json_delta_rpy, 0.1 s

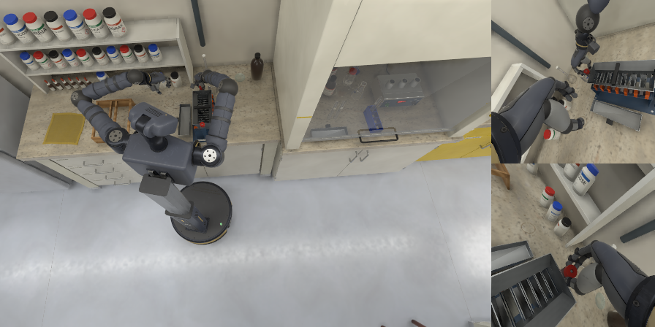R 635 8 221, 0 0 -100, 68 74 0, 18, tips 13 28 124, 26 60 125, 6 61 125, -10 43 56, -22 41 51. L 471 161 383, 0 0 -100, -87 50 0, 46, tips 15 -16 124, 24 -77 126, 7 -77 125, -10 -40 66, -21 -39 60. Base. Camera -382 -475 1690, 35 7 -93, 18 -98 -1

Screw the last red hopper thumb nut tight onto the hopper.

{"right": {"position": {"x": 0.8, "y": 0.0, "z": 0.5}, "grip": 0.05, "thumb": {"thumb_x": -5.9, "thumb_y": -16.9, "thumb_z": 7.1}, "index": {"index_x": 2.5, "index_y": 9.7, "index_z": 4.4}, "middle": {"middle_x": 0.3, "middle_y": 8.4, "middle_z": 4.6}}}
